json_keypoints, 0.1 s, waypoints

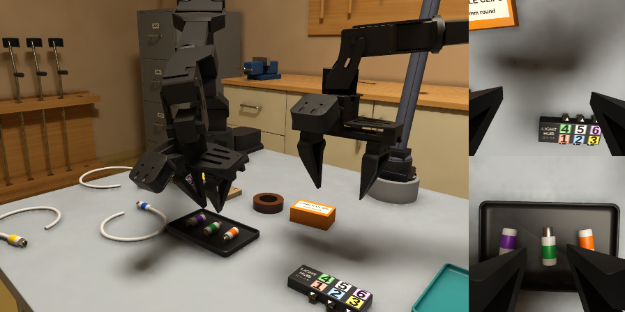R 374 -177 55, -27 -2 -96, -7 100 0, 30. L 289 6 109, 2 1 -100, 1 100 1, 66. Camera 787 218 315, -74 -61 -29, -64 77 0
{"right": {"points": [406.8, -174.8, 170.9, 376.0, -201.8, 55.3, 372.5, -151.9, 55.4]}, "left": {"points": [286.4, 4.9, 229.1, 289.8, 48.9, 109.5, 288.5, -37.1, 108.8]}}

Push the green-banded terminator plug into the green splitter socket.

{"right": {"points": [406.5, -174.7, 170.3, 376.4, -201.5, 54.6, 372.8, -151.6, 54.8]}, "left": {"points": [286.3, 4.8, 229.2, 289.7, 48.8, 109.6, 288.4, -37.2, 108.9]}}
